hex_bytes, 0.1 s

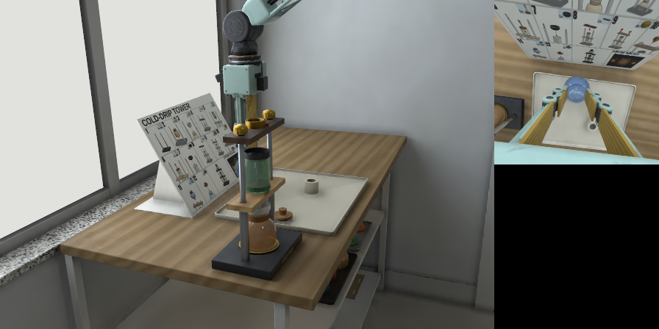R -10 393 1376, 0 100 0, 42 0 91, 47. Camera 546, -1 31 95, 100 3 0

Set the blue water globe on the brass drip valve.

7E57BC79D800800800CA0
